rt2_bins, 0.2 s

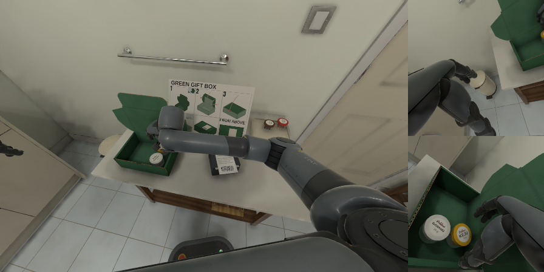R 539 123 117, 16 -6 -99, 63 77 6, 82, tips 16 -3 124, 28 96 125, 6 96 125, -13 40 67. L 361 488 267, 0 0 -100, -100 0 0, 96, tips 17 13 122, 29 -106 123, 6 -107 125, -13 -40 67. Base. Head -8 48. Camera 129 -10 579, 66 -9 -74, -14 -99 0

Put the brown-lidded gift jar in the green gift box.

0 107 99 139 132 141 122 36 128 128 128 128 128 128 128 128 128 128 128 128 128 128 128 128 128 128 0 128 128 128 128 128 128 128 128 128 128 128 128 128 128 128 128 128
